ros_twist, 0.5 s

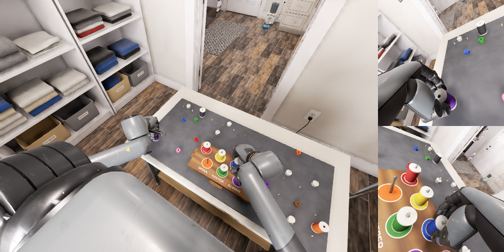R 477 33 78, -1 0 -100, 81 59 -1, 31, tips 16 23 124, 26 70 125, 6 71 124, -14 42 57. L 377 410 107, 1 0 -100, -84 -55 -1, 25, tips 16 -26 124, 25 -68 125, 6 -67 124, -13 -41 58. Camera 112 42 723, 50 34 -80, 55 -83 0

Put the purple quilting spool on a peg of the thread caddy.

right_twist: {linear: {x: -0.010, y: -0.064, z: 0.115}, angular: {x: 0.00, y: 0.00, z: -0.09}}
right_gripper: {position: 0.047}
right_thumb: {thumb_x: 0.000, thumb_y: -0.011, thumb_z: 0.000}
right_index: {index_x: 0.001, index_y: 0.011, index_z: 0.000}
right_middle: {middle_x: 0.000, middle_y: 0.009, middle_z: 0.000}
right_ring: {ring_x: 0.000, ring_y: -0.003, ring_z: 0.016}
left_twist: {linear: {x: 0.066, y: -0.214, z: 0.058}, angular: {x: 0.01, y: 0.01, z: -0.59}}
left_gripper: {position: 0.010}
left_thumb: {thumb_x: 0.000, thumb_y: 0.000, thumb_z: 0.000}
left_index: {index_x: 0.000, index_y: 0.000, index_z: 0.000}
left_middle: {middle_x: 0.000, middle_y: 0.000, middle_z: 0.000}
left_ring: {ring_x: 0.000, ring_y: -0.004, ring_z: -0.002}
